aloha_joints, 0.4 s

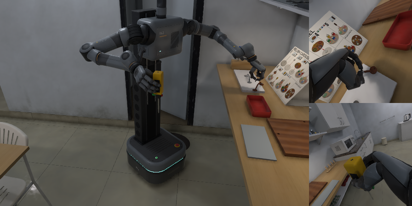R joints -49 57 25 144 12 -31 121, 473 -381 265, 70 51 -49, 61 -79 7, 36, tips 23 19 124, 26 71 125, 6 70 124, -14 68 121. L joints -2 77 -16 112 43 -50 49, 553 443 83, 0 0 -100, -98 -21 0, 0, tips 17 -35 108, 25 -54 109, 6 -44 69, -13 -41 61. Torso joints 678. Base. Camera 1213 -1020 702, -67 56 -48, 64 77 -1
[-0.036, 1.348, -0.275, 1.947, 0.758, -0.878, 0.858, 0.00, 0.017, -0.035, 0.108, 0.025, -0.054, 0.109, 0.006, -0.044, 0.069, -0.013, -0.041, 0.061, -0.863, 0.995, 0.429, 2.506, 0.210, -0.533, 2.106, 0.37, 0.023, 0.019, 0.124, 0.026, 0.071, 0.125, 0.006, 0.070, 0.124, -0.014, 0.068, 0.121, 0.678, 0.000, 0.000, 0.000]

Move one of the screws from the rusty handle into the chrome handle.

[-0.335, 1.387, -0.055, 1.963, 0.685, -0.876, 1.067, 0.00, 0.018, -0.039, 0.107, 0.025, -0.052, 0.108, 0.006, -0.044, 0.070, -0.013, -0.041, 0.061, -0.864, 0.994, 0.429, 2.506, 0.209, -0.533, 2.106, 0.21, 0.025, 0.049, 0.116, 0.025, 0.054, 0.120, 0.006, 0.062, 0.121, -0.015, 0.065, 0.120, 0.679, 0.000, 0.000, 0.000]
